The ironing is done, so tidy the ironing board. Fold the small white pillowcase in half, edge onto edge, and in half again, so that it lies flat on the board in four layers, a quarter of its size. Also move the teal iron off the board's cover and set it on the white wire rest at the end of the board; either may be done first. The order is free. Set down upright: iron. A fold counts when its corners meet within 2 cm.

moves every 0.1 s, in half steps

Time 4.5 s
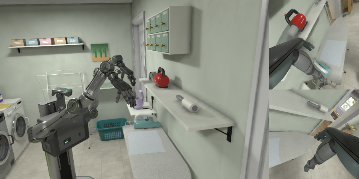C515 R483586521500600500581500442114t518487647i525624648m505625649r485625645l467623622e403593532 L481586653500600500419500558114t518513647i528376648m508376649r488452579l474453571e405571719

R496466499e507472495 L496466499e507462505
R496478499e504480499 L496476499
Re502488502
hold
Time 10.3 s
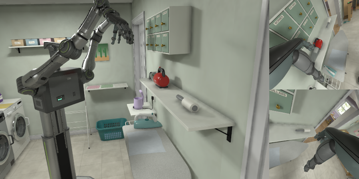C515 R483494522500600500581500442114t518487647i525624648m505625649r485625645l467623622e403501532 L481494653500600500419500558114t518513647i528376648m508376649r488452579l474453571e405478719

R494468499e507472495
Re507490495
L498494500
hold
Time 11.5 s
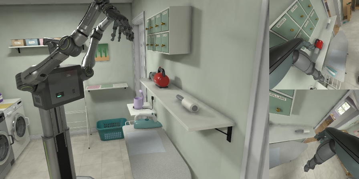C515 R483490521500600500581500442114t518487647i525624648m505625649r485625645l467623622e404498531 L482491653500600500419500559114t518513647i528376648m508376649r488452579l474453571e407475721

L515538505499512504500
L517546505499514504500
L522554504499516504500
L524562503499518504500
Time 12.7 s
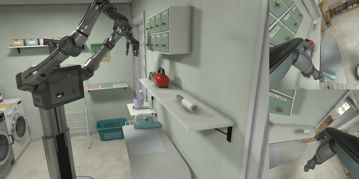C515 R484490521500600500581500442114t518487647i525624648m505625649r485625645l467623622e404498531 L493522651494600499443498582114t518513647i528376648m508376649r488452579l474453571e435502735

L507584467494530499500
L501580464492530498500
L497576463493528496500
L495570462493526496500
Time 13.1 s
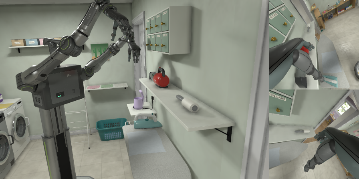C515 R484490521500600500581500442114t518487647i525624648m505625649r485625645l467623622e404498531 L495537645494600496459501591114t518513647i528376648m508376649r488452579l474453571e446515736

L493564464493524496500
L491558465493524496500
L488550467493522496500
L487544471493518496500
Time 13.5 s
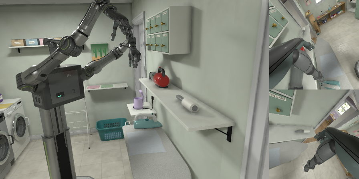C515 R484490521500600500581500442114t518487647i525624648m505625649r485625645l467623622e404498531 L495546639495600493471505595114t518513647i528376648m508376649r488452579l474453571e453525736

L489534473495516497500
L490528480495512497500
L489520484496510497500
L492512490
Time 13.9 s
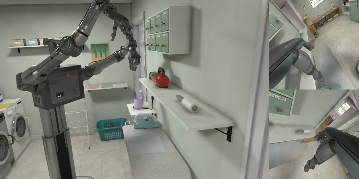C515 R484490521500600500581500442114t518487647i525624648m505625649r485625645l467623622e404498531 L495551635496599490478508597114t518513647i528376648m508376649r488452579l474453571e457531735

L491506494498504500500
hold
hold
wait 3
L493498503
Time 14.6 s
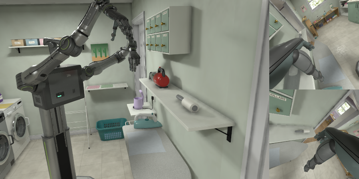C515 R484490521500600500581500442114t518487647i525624648m505625649r485625645l467623622e404498531 L494552634496599490480509598114t518513647i528376648m508376649r488452579l474453571e459533735

L491496504
L489496504
hold
hold
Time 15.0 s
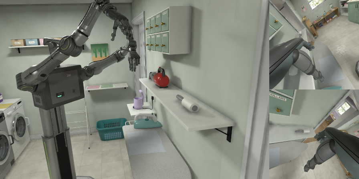C515 R484490521500600500581500442114t518487647i525624648m505625649r485625645l467623622e404498531 L494552634496599490480509597114t518513647i528376648m508376649r488452579l474453571e457531735

hold
hold
L495520495t500499501i500504501m500501500
L494546489500502500500t500495501i500507501m500505500
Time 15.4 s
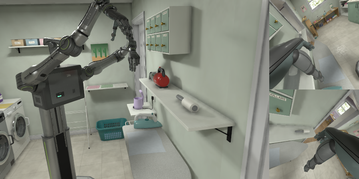C515 R484490521500600500581500442114t518487647i525624648m505625649r485625645l467623622e404498531 L494553634496599490480509597114t518513647i528377649m508376649r488452579l474453571e457531735

L494580480498504500500t500492501i500510500m500508500
L493608476498506500500t500490501i500510500m500510500
L491628476496508499500t500490501i500510500m500511500
L487638475494508499500t500493500i500510500m500511500
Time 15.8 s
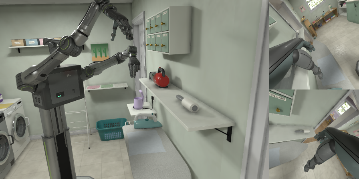C515 R483490521500600500581500442114t518487647i525624648m505625649r485625645l467623622e404498531 L493567630495599489482510598096t518502649i528390649m508387649r488452579l474453571e459538736

L482642480493510496500i500511500m500511500
L475644483491510496500t500499498i500511500m500511500
L469644490491510496500t500495499i500511500m500511500
L466644495489510496500t500492500i500505500m500511500
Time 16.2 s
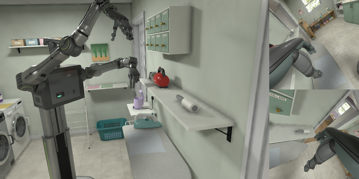C515 R484490521500600500581500442114t518487647i525624648m505625649r485625645l467623622e404498531 L492587627496599486487513598079t518498648i528403649m508399649r488452579l474453571e460552738

L465642501487510495500t500490500i500505500m500505500
L462642507487510495500t500489500i500504500m500505500
L461642513485510493500t500489500m500503500
L461642521485508493500t500496500i500503500l501500500
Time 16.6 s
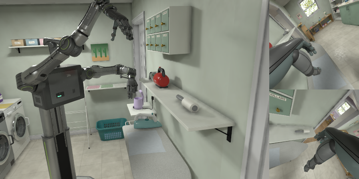C515 R484490521500600500581500442114t518487647i525624648m505625649r485625645l467623622e404498531 L486613627497598478494521598057t518484648i528410649m507409649r488452579l474453571e455570741

L467642530485508495500t501484498i499509498m500510498r500500497l501500498
L476640538487506495500t500499500i501500500m500501500r500500499l501500500
L495638548486506497500t499500500i500498500
L515632556486506499500t499504501r500500501
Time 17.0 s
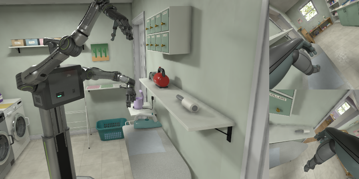C515 R483490522500600500581500442114t518487647i525624648m505625649r485625645l467623622e404498531 L483635632498596471498529596048t518478648i528412649m508412649r488452578l475453570e444588745

L547614562485508501500i500498500
L577594566485510501500t500499500
L601568569488510500500
L615548570492512498500
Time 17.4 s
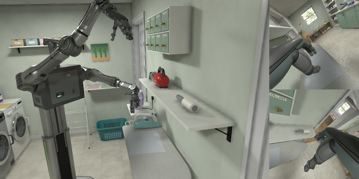C515 R483490522500600500581500442114t518487647i525624648m505625649r485625645l467623622e404498531 L493651642496593463502537593050t518478648i528410649m508411649r488452578l475453571e439603743

L620532573497510495500
L617522578503510495500
L608516585509508494500
L595514586513508494500
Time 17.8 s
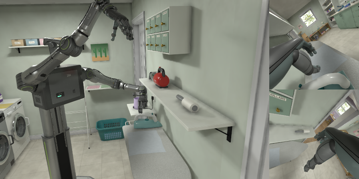C515 R484490521500600500581500442114t518487647i525624648m505625649r485625645l467623622e404498531 L509656652496592462507539592050t518478648i528410649m507411649r488452578l475453571e446607736

L575510576513506496500
L553508560513504496500
L529502538511502498500
hold
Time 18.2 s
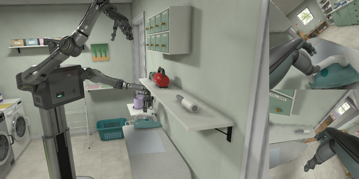C515 R484490521500600500581500442114t518487647i525624648m505625649r485625645l467623622e404498531 L521659664496594467511533594050t518478648i528410649m507411649r488452578l475453571e452606732

L502496509
hold
hold
hold
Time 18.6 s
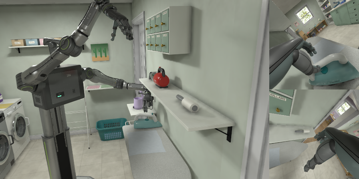C515 R483490521500600500581500442114t518487647i525624648m505625649r485625645l467623622e404498531 L522659665496595469511531594050t518478648i528410649m507411649r488452578l475453571e452606731

hold
hold
L498496498
hold
L498496498
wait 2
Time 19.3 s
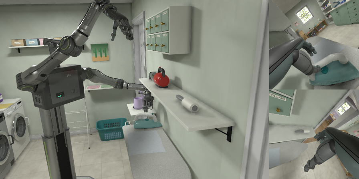C515 R484490521500600500581500442114t518487647i525624648m505625649r485625645l467623622e404498531 L522659665496595469511531594050t518478648i528410649m507411649r488452578l475453571e452606731

L496514499
L496530499t500494500i500503500m500503500r500500499l500500499
L496548499t500499500i500501500m500501500r500500501l500501500
L498556500t500496500i500502500m500502500r500499500
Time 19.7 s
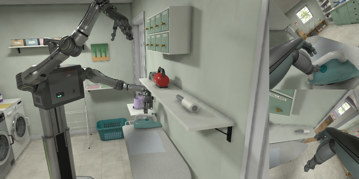C515 R484490521500600500581500442114t518487647i525624648m505625649r485625645l467623622e404498531 L522664665496595469511531594046t518475648i528412649m507412649r488453579l475454571e452608729

L496556499t500501500m500499500r500500501l500500501
L496548499m500499500
L496532499m500499500
hold
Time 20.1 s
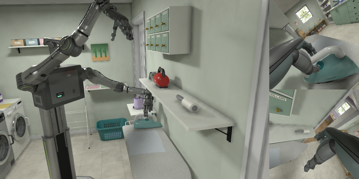C515 R484490521500600500581500442114t518487647i525624648m505625649r485625645l467623622e404498531 L523672665496595469511531594046t518476648i528413649m507412649r488452579l474453571e452613726

Lm500501500
L496498499
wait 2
Lt500497500i500503500m500503500
Lt500495500i500504500m500505500
Li500504500m500505500
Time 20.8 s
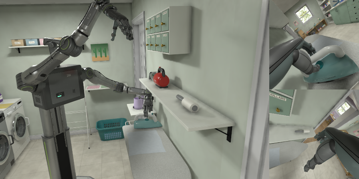C515 R484490521500600500581500442114t518487647i525624648m505625649r485625645l467623622e404498531 L522672665496595469511531594041t518474648i528415649m507415649r488452579l474453571e452614726

Lt500496500i500504500m500505500
Lt500496500i500504500m500505500
Lt500496500i500504500m500505500
Lt500496500i500504500m500505500
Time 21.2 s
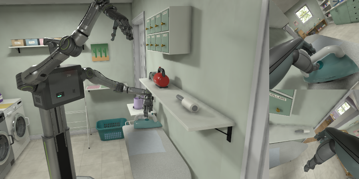C515 R484490521500600500581500442114t518487647i525624648m505625649r485625645l467623622e404498531 L522672665496595469511531594031t518469648i528420649m507421649r488452579l474453571e452614726

Lt500496500i500504500m500501500
Lt500496500i500505500m500499500
Lt500496500i500499500
Lt500496500i500499500
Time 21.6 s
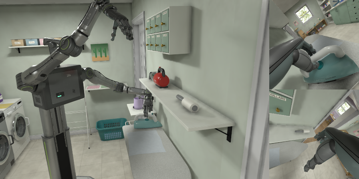C515 R484490521500600500581500442114t518487647i525624648m505625649r485625645l467623622e404498531 L522672665496595469511531594025t518464648i528423650m507421649r488452579l474453571e452614726

Lt500496500
Lt500498500
Lt501486496i499509498m500509497r500499498l500500498
Lt503470488i498517495m499516494r500500496l501500497
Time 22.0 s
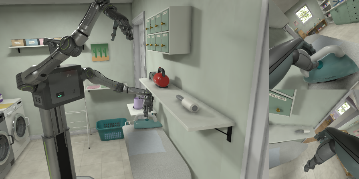C515 R484490522500600500581500442114t518487647i525624648m505625649r485625645l467623622e404498531 L522672665496595469511531594021t518461648i528423649m508422649r488452578l474453570e452614726

Lt505459480i497523492m499522490
Lr500500496l501499497
Lt505460481i496522492m499521491r500500496l501499497
Lt504463482i497519493m499517492l501499497
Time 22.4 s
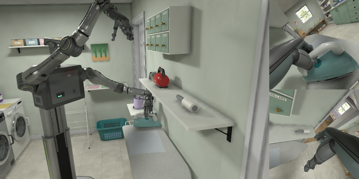C515 R484490522499600500581500442114t518487647i525624648m505625649r485625645l467623622e404498531 L523674665496595469511531595000t520447643i527431647m507434645r488452574l475453567e452615725

Lt503474486i497517493m499509496r500500497l500499497
Lt503475487i498516494r500499497l500500497
hold
Lt503474487i498517494m500508497r500499497l500499497
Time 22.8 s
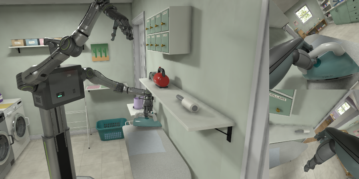C515 R484490521500600500581500442114t518487647i525624648m505625649r485625645l467623622e404498530 L522673665496595469511531595000t519446643i527433646m507437644r489452570l475452563e452614725

L496478501
L493458503t504472485i497517493m500509496r499499498
L484446519500496500500
L467448544500490500500t504471485i496517493m499509496r499498499l500499499
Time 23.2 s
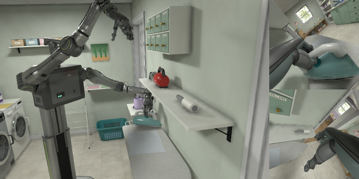C515 R484490521499600500581500442114t518487647i525624648m505625649r485625645l467623622e404498530 L522669666496595469510531595000t518446644i529435646m508437645r488451568l474451561e451612728

L448454575500484500500
L434468595500480500500
L428478608500478500500
L425488612498476500500
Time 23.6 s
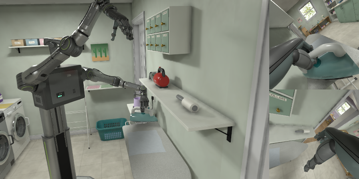C515 R484489522500600500581500442114t518487647i525624648m505625649r485625645l467623622e404498530 L513665681500595469500531595000t518447644i528434647m507438645r488449567l474450560e442600743

L425492610498476500500
L426494608500476500500
L434500595500478500500
L446510579500482500500
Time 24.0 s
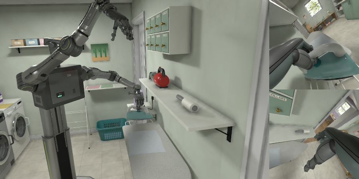C515 R484490522500600500581500442114t518487647i525624648m505625649r485625645l467623622e404498530 L503666697504595469488531594000t518447644i528434647m507438645r488449567l474450560e430585754

L461524553500488500500
L476536530
L485540513
L493536505
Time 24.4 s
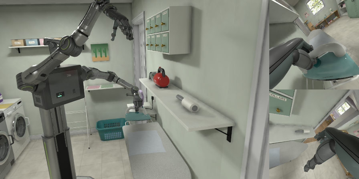C515 R484490522500600500581500442114t518487647i525624648m505625649r485625645l467623622e404498530 L499672702505595469485531594000t518447644i528434647m507438645r488449567l474450560e426587756

L494528501
L494518499
L494508501
hold
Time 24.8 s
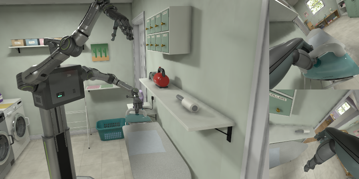C515 R484490522500600500581500442114t518487647i525624648m505625649r485625645l467623622e404498530 L499678702504595469484531594000t518447644i528434647m507438645r488449567l474450560e425593755

L496494501t504471485i496518492r500499499
hold
hold
hold
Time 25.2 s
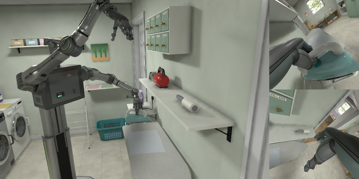C515 R484490522500600500581500442114t518487647i525624648m505625649r485625645l467623622e404498530 L499678702504595469485531594000t518447644i525434647m507438645r488449566l474450560e425594755

hold
hold
hold
L494488499
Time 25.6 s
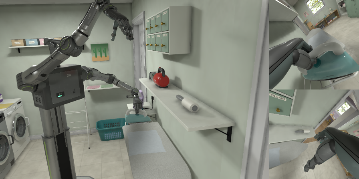C515 R484490522500600500581500442114t518487647i525624648m505625649r485625645l467623622e404498530 L499678702505595469485531594000t518447644i525434647m507438645r488449566l474450560e425594755

L494486499
hold
hold
hold
Lt503471485i499520492m499507497
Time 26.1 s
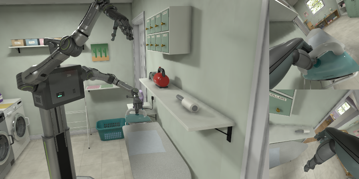C515 R484490522500600500581500442114t518487647i525624648m505625649r485625645l467623622e404498530 L499678702504595469485531594000t518447644i525434647m507438645r488449566l474450560e424593755

hold
L496490499500500498500
L494494499501498496500
L494496499501496494500
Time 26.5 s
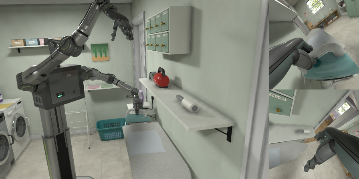C515 R484490522500600500581500442114t518487647i525624648m505625649r485625645l467623622e404498530 L499678702505595469485531594000t517447644i526434647m506438646r488449566l474450560e424593755

L492500498502494492500
L492500498502492490500
L492502498502492490500
L492502498502492490500
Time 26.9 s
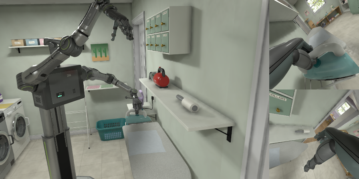C515 R484490522500600500581500442114t518487647i525624648m505625649r485625645l467623622e404498530 L499680702510595471482531594000t517447644i526434647m506438646r488449566l474450560e422593756

L492502498
L494502499
L496500499
L496500499
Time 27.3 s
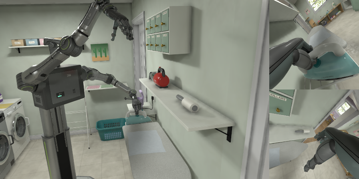C515 R484490522500600500581500442114t518487647i525624648m505625649r485625645l467623622e404498530 L499681702513595471481531593000t517447644i526434647m506438646r488449566l474450560e420594756

L496500501
L496502501
L495504503
L496490501
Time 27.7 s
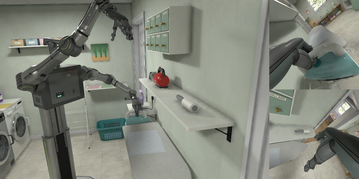C515 R484490521500600500581500442114t518487647i525624648m505625649r485625645l467623622e404498531 L499682701513595471481531593000t517446644i526434647m506438646r488449566l474450560e420595756

L495490503
hold
hold
L496490501
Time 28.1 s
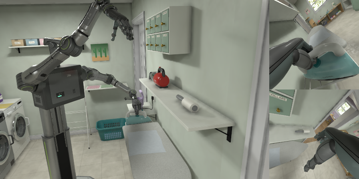C515 R484490522500600500581500442114t518487647i525624648m505625649r485625645l467623622e404498531 L499682702513595472481531593000t517446644i526434647m506438646r488449566l474450560e420594756

Lt503472486i498520491
L496496499t502476489i498517493m500506497
L496498499t500490496i498507498m500503499
L496500499t499500500i496498501m500501500
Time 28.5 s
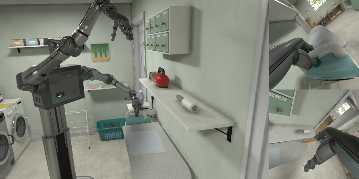C515 R484490522500600500581500442114t518487647i525624648m505625649r485625645l467623622e404498531 L498682702513595472481531593000t517447644i528435647m506438646r488449566l474450560e420595756

Lt500501500i499499500m500500499
Li499499500m500499500
Lt500500499
L498498502t500502500i499498500m500498500
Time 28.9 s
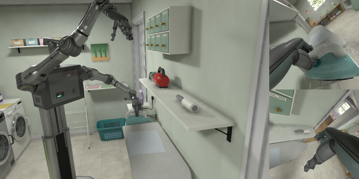C515 R483490521500600500581500442114t518487647i525624648m505625649r485625645l467623622e404498531 L499682701514595472481531593000t517448644i527432648m506436647r488449566l474450560e420595756

L498494502t500509501i499493500m500491500r500501502l500501502
L498492502t500518503i500485501m501484502r500502506l500502504
L498488502t501519503i501482501m501483502r500504507l501504505
L496486499t501518502i502485501m501486502r500502508l501501505
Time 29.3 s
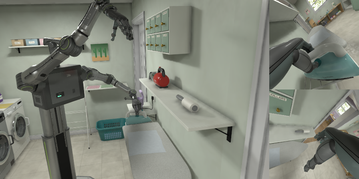C515 R484490522500600500581500442114t518487647i525624648m505625649r485625645l467623622e404498531 L499681702513595472481531593031t518466647i527415649m507419648r488452573l474453565e420594756

L496484499t501517502i501490501m501489501r500500505l501500503
L496480499t500510501r500499504l501500502
L496476499i500499500r500500503l500500502
L496470499t500499500i500503500m500501500l500500502
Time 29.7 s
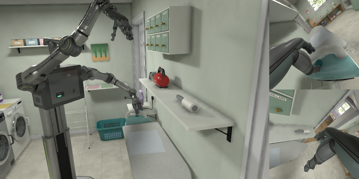C515 R484490521500600500581500442114t518487647i525624648m505625649r485625645l467623622e404498531 L499679702513595472481531593051t518478648i528409649m508411649r488452578l475453568e421592757

L500462500500502502500t500502500i500499500m500498500l500500502
L504452501499504504500t500503500m500497500
L508442502499506506500l501500502
L510438502498508508500m500498500l501500501
